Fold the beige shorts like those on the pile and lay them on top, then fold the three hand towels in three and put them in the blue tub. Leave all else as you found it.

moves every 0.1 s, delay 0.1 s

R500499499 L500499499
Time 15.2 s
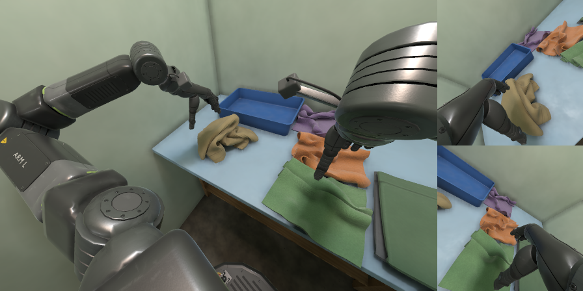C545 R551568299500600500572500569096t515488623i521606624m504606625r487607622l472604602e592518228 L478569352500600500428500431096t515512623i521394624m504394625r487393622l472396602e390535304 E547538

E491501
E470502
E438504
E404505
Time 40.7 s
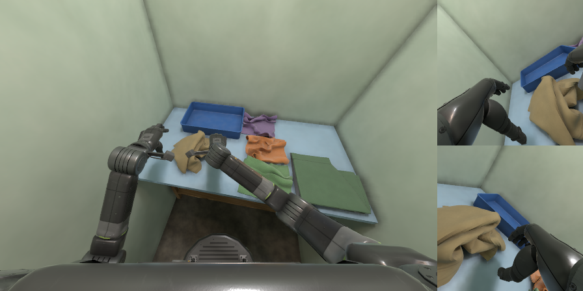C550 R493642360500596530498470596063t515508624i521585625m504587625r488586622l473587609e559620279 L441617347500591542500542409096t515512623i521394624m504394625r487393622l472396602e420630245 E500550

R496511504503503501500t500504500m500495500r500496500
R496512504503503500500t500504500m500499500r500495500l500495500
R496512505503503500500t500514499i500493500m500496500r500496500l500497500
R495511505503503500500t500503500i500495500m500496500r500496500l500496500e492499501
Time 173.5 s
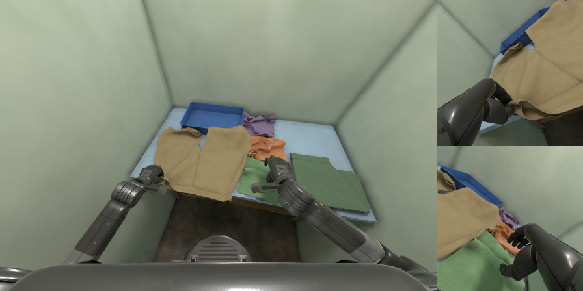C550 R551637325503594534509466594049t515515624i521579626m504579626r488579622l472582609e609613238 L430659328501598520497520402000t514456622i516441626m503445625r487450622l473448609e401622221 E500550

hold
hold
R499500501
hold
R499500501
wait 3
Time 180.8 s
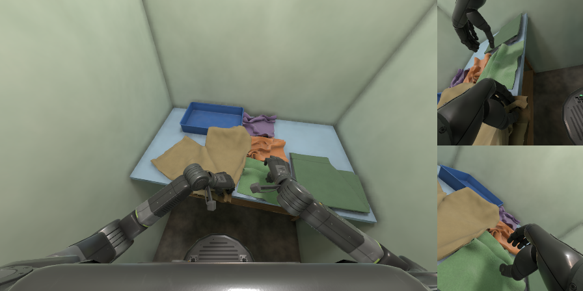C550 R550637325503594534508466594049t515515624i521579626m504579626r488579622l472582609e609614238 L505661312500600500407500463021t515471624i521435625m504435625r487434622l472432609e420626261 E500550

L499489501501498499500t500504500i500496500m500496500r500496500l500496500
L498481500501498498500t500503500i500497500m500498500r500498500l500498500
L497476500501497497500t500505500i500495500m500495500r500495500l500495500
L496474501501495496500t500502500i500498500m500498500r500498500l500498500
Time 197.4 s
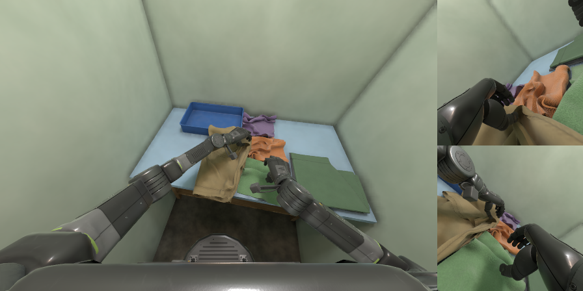C550 R550637325503594534508466594049t515515624i521579626m504579626r488579622l472582609e608614238 L535649377545584531432555452023t515472624i521434625m504435625r487434622l473432609e446605295 E500550

L485474487501497497500t500506500i500494500m500494500r500494500l500494500e467503496
L483476485501496497500t500502500i500498500m500498500r500498500l500498500e475516484
L479478483501495498500t501505500i500495500m500495500r500495500l500495500
L474481482501494499500t501502500i500498500m500498500r500498500l500498500
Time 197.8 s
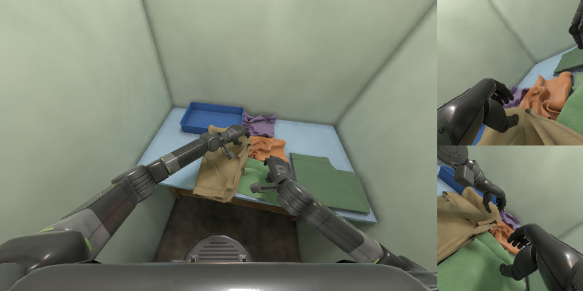C550 R550637325503594534508466594049t515515624i521579626m504579626r488579622l472582609e609614238 L530639373546582534435557450033t514477624i521429625m504429625r487428622l473427609e434606294 E500550

L466484479501493499500t500505500i500496500m500496500r500496500l500496500
L462485476501492499500t500503500i500498500r500498500l500498500
L457486473501491499500t500504500i500496500m500496500r500496500l500496500
L455486471501491499500i500498500m500498500r500498500l500498500
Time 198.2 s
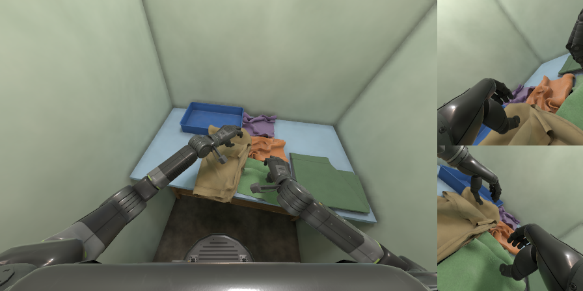C550 R550637325503594534509466594049t515515624i521579626m504579626r488579622l472582609e609614238 L518633366544581540441559445040t515481624i521426625m504425625r487425622l473423609e426617281 E500550

L453489470501491499500t500503500i500497500m500497500r500497500l500497500
L454491470501491499500
L454494470501491499500t500503500i500497500m500498500r500498500l500497500
L456496470501491499500m500498500r500498500
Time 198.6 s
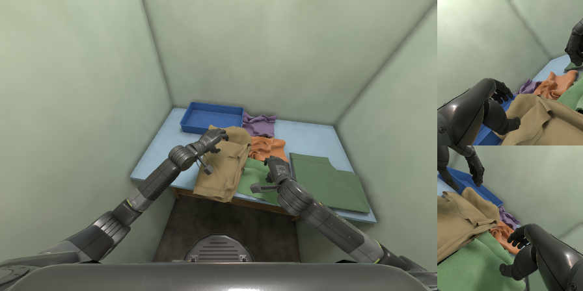C550 R550637325503594534508466594049t515515624i521579626m504579626r488579622l472582609e609614238 L500628354539579546449561439046t515484624i521422625m504422625r487422622l473420609e416624263 E500550

L457499471501492500500t500502500i500498500r500498500l500498500
L459502472501493500500t500502500i500498500m500498500r500498500l500498500
L460504473501494499500
L461507472500494499500t500502500m500498500r500498500
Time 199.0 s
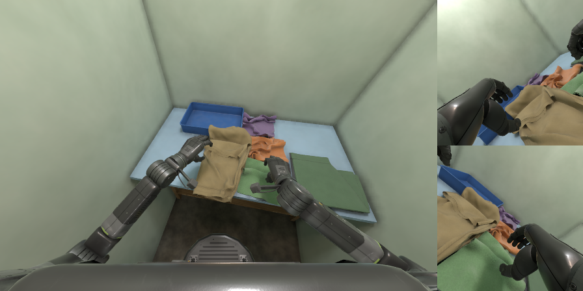C550 R550637325503594534508466594049t515515624i521579626m504579626r488579622l472582609e609614238 L483627343534578552457562435051t515486624i521420625m504420625r487420622l473417609e407625245 E500550

L461509472501494500500
L462511473501494500500i500499500
L464512475501494499500
L469511478500495499500
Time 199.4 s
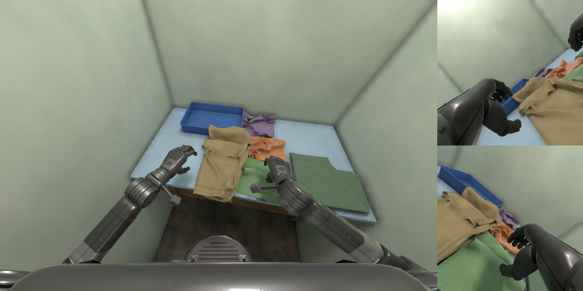C550 R550637325503594534508466594049t515515624i521579626m504579626r488579622l472582609e609614238 L467630332531577556463564432054t515488624i521419625m504418625r487418622l473416609e399621226 E500550

L476510483500496500500
L483508489
L491505495
L496502499500499500500
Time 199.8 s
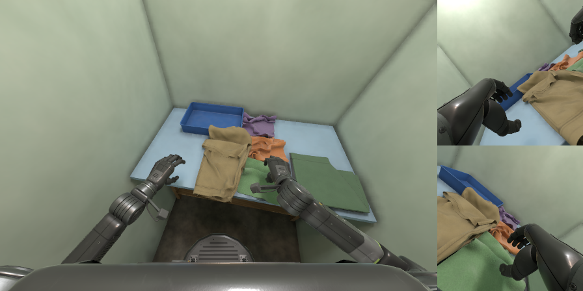C550 R550637326503594534508466594049t515515624i521579626m504579626r488579622l472582609e609614238 L457634325528576558467564431054t515488624i521418625m504418625r487418622l473416609e395616214 E500550

hold
hold
hold
hold
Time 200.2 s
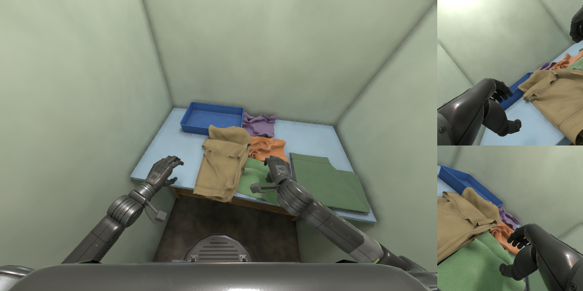C550 R550637326503594534508466594049t515515624i521579626m504579626r488579622l472582609e609614238 L456634324528576558468564431054t515488624i521418625m504418625r487418622l473416609e395616212 E500550

L500500502
L501501503
hold
hold
hold
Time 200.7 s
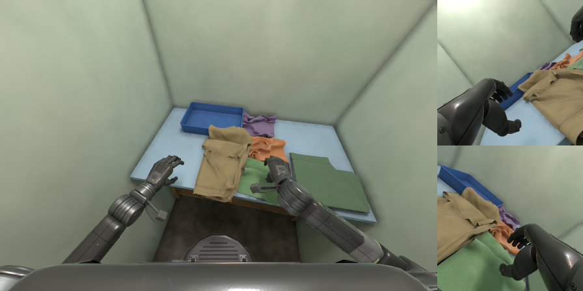C550 R550637325503594534508466594049t515515624i521579626m504579626r488579622l472582609e609614238 L456635325528576558468565431054t515488624i521418625m504418625r487418622l473416609e396616213 E500550

hold
Le508505496
Le516509493
L500500501e522512491
Le524512491
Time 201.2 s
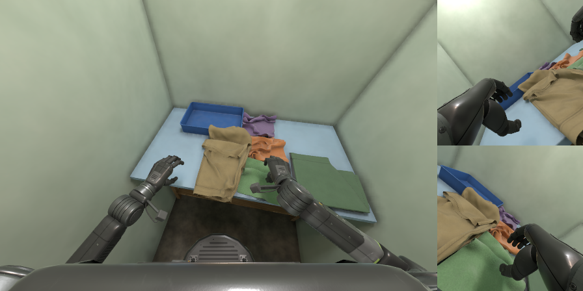C550 R550637325503594534508466594049t515515624i521579626m504579626r488579622l472582609e609614238 L456635325528576558468565431054t515488624i521418625m504418625r487418622l473416609e398618212 E500550

Le527512491
Le531513491
Le535513491
Le538513493
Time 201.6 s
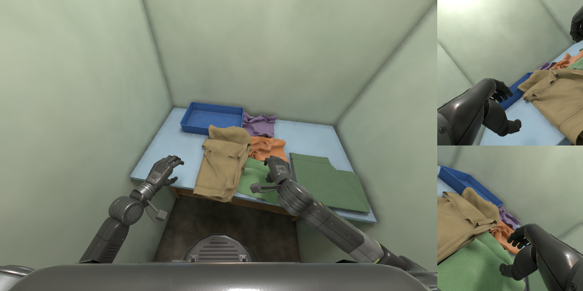C550 R550637326503594534508466594049t515515624i521579626m504579626r488579622l472582609e609614238 L456635325528576558468565431054t515488624i521418625m504418625r487418622l473416609e409622208 E500550

Le537511495
hold
hold
hold
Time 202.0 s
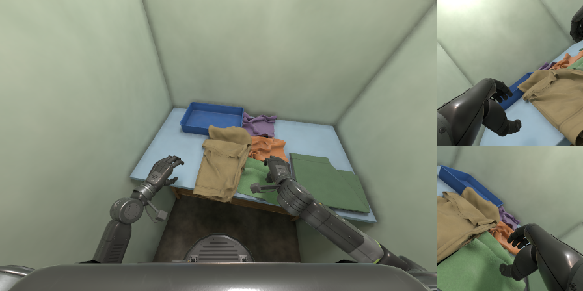C550 R550637326503594534508466594049t515515624i521579626m504579626r488579622l472582609e609614238 L456635325528576558468564431054t515488624i521418625m504418625r487418622l473416609e421627206 E500550

R494500498t500499500i500501500m500501500r500501500 L500500501499500500500t500501500m500499500l500499500
R489500495501499500500t500498500r500502500l500501500 L501501500t500502500i500499500r500499500l500498500
R483500491502499500500 L502503498498501501500
R479501488503499499500i500502500m500502500l500502500 L502504497i500498500m500498500r500498500l500498500e503500498
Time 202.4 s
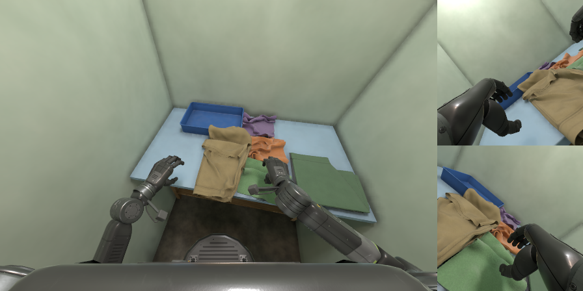C550 R548637324502594535508465593051t514514624i521580626m504580626r487580622l472582609e608615238 L456635324528577558468564430056t515489624i521418625m504418625r487417622l473415609e422627206 E500550

R477502487504498499500r500501500l500501500 L503505496498502501500l500499500
R476503487504498500500t501498500r500501500l500501500 L503505497498502501500t500502500i500498500m500498500r500498500l500499500
R477503487503498500500 L504506496498503502500
R478503488503498500500i500502500m500501500r500502500l500502500 L504507497498503501500i500498500m500499500r500498500l500499500
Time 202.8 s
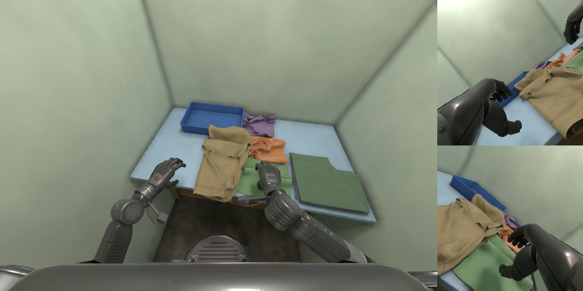C550 R539638319502592540506460591054t515513624i521581626m503581626r487582622l472584609e602619234 L458637323528579555465561429059t515490624i521416625m504416625r487416622l472413609e422627205 E500550

R479504489503497500500t500499500 L505508496498504501500
R479505489503497500500t500498500m501502500r500502500e489506493 L505508496498504501500t500502500m500498500l500499500
R480505490503497500500 L505508495498504501500i500499500l500499500
R480506490503497500500t500498500i500502500m500502500r500502500l500501500 L505508496498504501500i500499500r500499500l500499500
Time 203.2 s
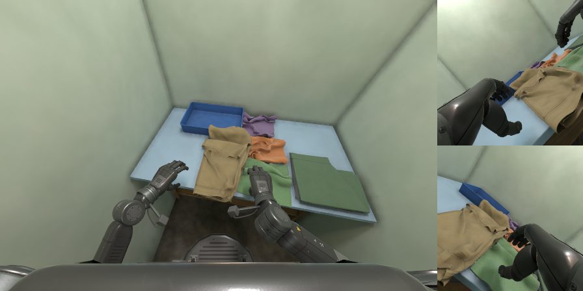C550 R531639314501590544502456590057t515511624i521583626m504583626r487583622l472586609e597623231 L460640321529581552460559430062t515492624i521415625m504415625r487414622l472412609e419626205 E500550

R480506491503497500500 L506508496498505501500
R481506491503497500500t500498500i500502500m500502500r500502500l501501500 L507508496498505501500t500501500i500499500m500499500r500498500l500499500
R482507491503497500500l501501500 L506509495498505501500i500499500
R482507492503497500500t500498500i500502500m500502500r500502500l501500501 L506510495498505501500t500502500i500498500m500498500
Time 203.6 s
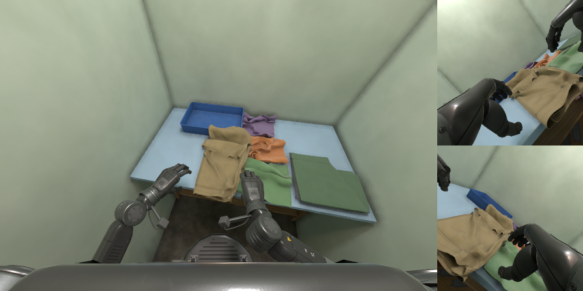C550 R523642310499588548499452588061t515509624i521585626m504585626r487585622l472587609e592625228 L462644318531582548455557431064t515493624i521414625m504413625r487413622l472411609e416625206 E500550

R482509492504497500500 L507510495499506501500
R482511492504496500500t500497500i500503500m500503500r500502500l500501500e495502496 L508510495499508501500r500499500l500498499
R482514492504495500500i500502500r500502500l500502499 L508511494499509501500
R482516493504495501500t500497500i500502500m500503500r500503500l500504499 L508512493498510501500t501501500i500499500m500499500r500498500e481494510
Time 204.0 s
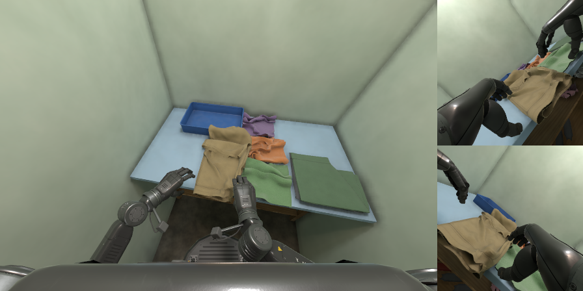C550 R516646307497585552494447585065t515507625i521587626m504587626r487587622l473587610e589626225 L465648316534584543448555435067t515494624i521412625m504412625r487412622l473411609e411623207 E500550

R484519493503495501500r500502500 L509513493498510501500e483494510
R486520494503496501500i500501500 L509514494499510501500e485495511
R488521496502497500500l499503499 L510515495499508500500t500501500e490498509
R491521498501498500500 L510516496499506500500
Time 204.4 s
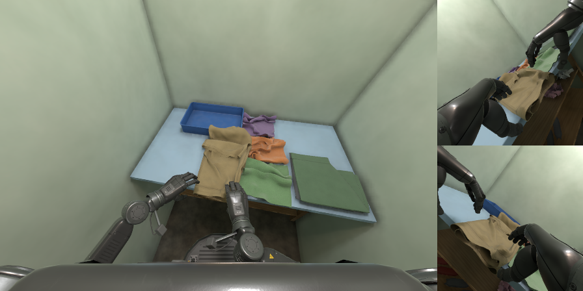C550 R509653304493582556490443582069t515505625i521589626m504589626r487589622l473590609e588627224 L469654313538585537439553441069t515495624i521411625m504411625r487410622l473412610e404621212 E500550

R495520503 L510517500
R497518507500499501500 L510518503
R499517511 L510518506500500500500
R500515513 L509516507
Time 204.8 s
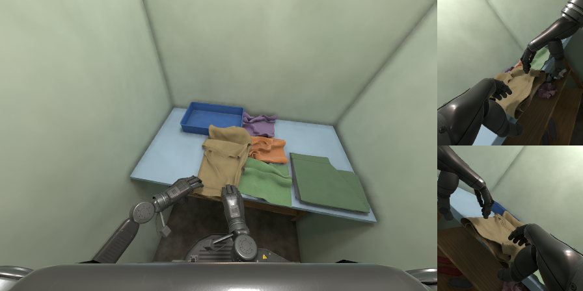C550 R507661305492582557489443581069t515505625i521589626m504589626r487589622l473590609e585628224 L472660312539585535437553443069t515496624i521411625m504411625r487410622l473412610e404622214 E500550

R501512512 L507513507
R501508509500500500500 L505510505
R501504505
R501501502 L501501502
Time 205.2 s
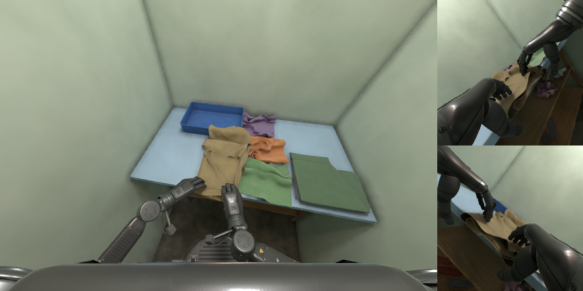C550 R507665309492582557489443581069t515505625i521589626m504589626r487589622l473590609e584629226 L475665314540585535437553443069t515496624i521411625m504411625r487410622l473412610e407624217 E500550

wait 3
Rt500502500i500498500m500498500r500498500l500499500 Lt500497500i500502500m500502500r500503500l499499500
Rt500504500i500499500m500499500r500495500l500496500 Lt500493500i500503500r500507500l499503500
R501499501t501516499i499493500m500496499r500495500l500496500 L501499500t500497500r500502500l499499500
Rt500503500i500497500m500496500l499499499 Lt500494500i500506500m500505500r500505500l500502499
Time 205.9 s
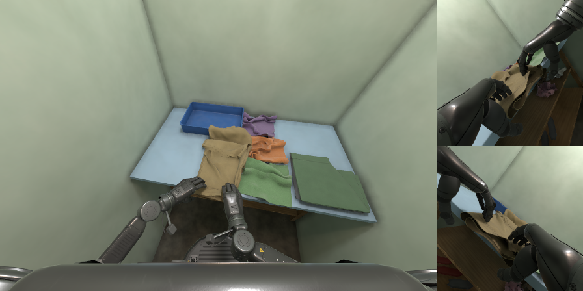C550 R507665309492582557489443581067t515506625i521588626m504588626r487588622l473587610e584629226 L475665315539585535437553443066t515493624i521413625m504412625r487413622l473413610e407624217 E500550

Rt500503500i500496500m500495500r500496500l499502499 L501499500l500502499
Rt499500500i500496500m500495500r500495500l499503498 L501499501t500495500i500505500m500505500r501505500
R501499500m500495500r500495500l499504498 L502498501t500496500i500504500m500505500r500504500l500504500
Rt500504500i500496500m500495500r500495500l499501498 Lt500496500i500505500m500505500r500505500l500506500
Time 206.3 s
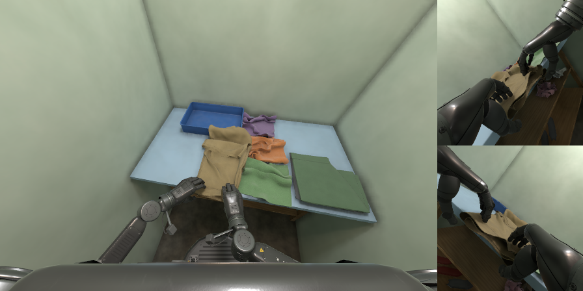C550 R507665309492582557489443581055t515513624i521583626m504583625r487582622l473582611e584629226 L475665314539585535437553443055t515488624i521418625m504417625r487418622l473416609e407624217 E500550

R501498501t500504500i500495500m500495500r500496500l499497498 Lt500496500i500505500m500505500r500505500l500505500
Rt501507499i500496499m500498499r500495500l499507498 L500499501500499500500t500498500i500501500m501500500r500505500l500504500
Rt501520496i500489498m500495499r500495500l500503499 Lt500489499i500505500m500503500r500505500l500504500
R500499501t503532491i500483496m500491498r500495500l500500499 L501499501t499499500i500502500m500502500r500502500l500502500
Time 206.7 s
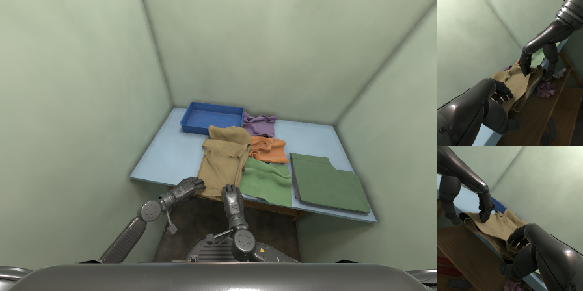C550 R507665309492582557489443581045t515517624i521577626m504577625r487577622l472582610e584629226 L475665314539585535437553443046t516483624i521423625m504422625r487424622l473422609e408624217 E500550

Rt502528492i500484497r500496500l500499500 Lt499498500i500503500m500505500r500501500l500502500
Rt501514496i500491498m500492499r500494500l500499500 Lt500496500i500503500m500501500r500504500l500504500
Rt499499502i500497500m500495500r500492500l500498500 Lt501486498i500507499m500503500
Rt499494504i500498501m500497501r500492500l500499500 Lt502480496i499510498m500504499
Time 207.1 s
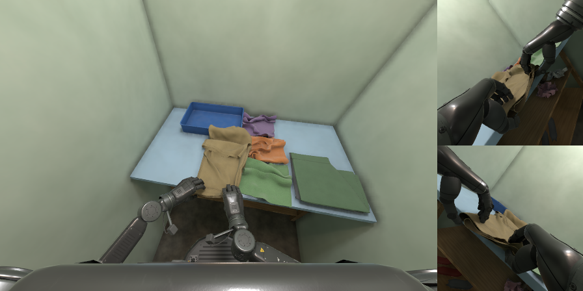C550 R507665309492582557489443581007t517544618i521564623m504569623r487572622l472585609e584629226 L476665314539585536437553443039t515480624i521427625m504425625r487426622l473425609e408625217 E500550

Rt499493503i500499501m500499501r500496500 Lt502480495i499511498m500506499r500503500l500503500
Rt499490503i500503501m500502501r500501500l500497500 L500499501t501489497m500506499r500504500l500504500
Rt499486503i500506501m500504501r500505500l500491500 Lt499499500i500503500r500505500l500505500
R500499501t499487502i500507501m500505501r500505499l500490500 Lt499505502m500502500r500505500l500505500
